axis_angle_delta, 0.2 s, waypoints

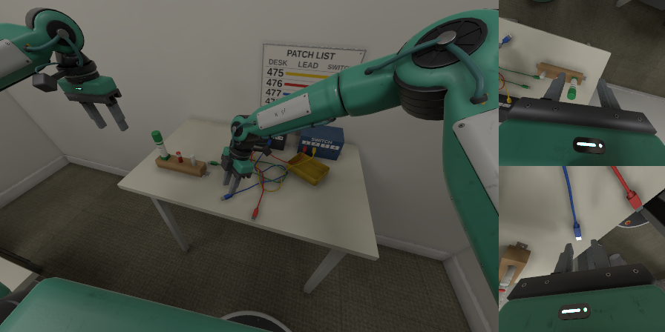R 510 157 65, -25 25 -94, -73 -68 1, 34. L 501 473 265, 0 -1 -100, 1 100 -1, 59. Camera 136 19 531, 71 14 -69, 19 -98 0

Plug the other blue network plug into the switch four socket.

right position: 0.0 0.2 -0.4; rotation: 0.21 -0.08 -0.97 1.3
left position: 0.0 0.0 0.0; rotation: 0.65 0.75 0.13 0.1
